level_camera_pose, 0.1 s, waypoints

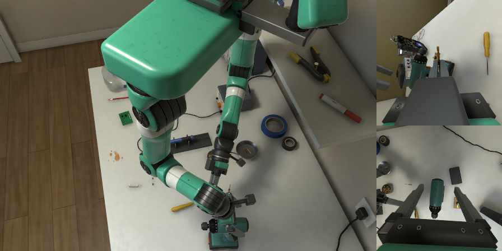R 154 1092 420, 42 90 12, 5 11 -99, 80. L 68 1189 529, -27 53 -80, -34 73 60, 5. Base. Camera 1346, 0 82 58, 100 0 0
R539773355542590512505511401080 L517797382473553420466573560005 B500500500

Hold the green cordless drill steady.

R538773355543590511504511401080 L495796373458550424486579560000
